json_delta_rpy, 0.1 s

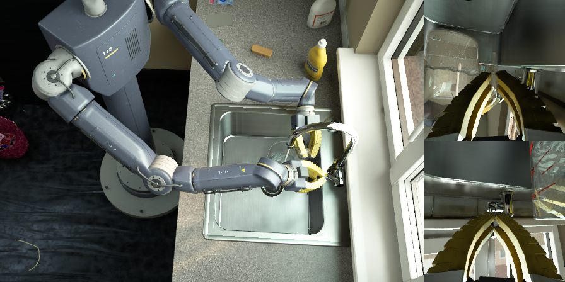R 834 123 1014, 51 63 -59, -71 69 11, 0. L 751 192 949, 60 -71 -38, 69 69 -21, 7. Camera 915 -531 2457, -28 34 -90, 78 63 -1

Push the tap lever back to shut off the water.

{"right": {"position": {"x": 6.6, "y": 4.7, "z": 4.1}, "rotation": {"roll": 0.9, "pitch": -0.9, "yaw": -0.5}}, "left": {"grip": 0.00}}
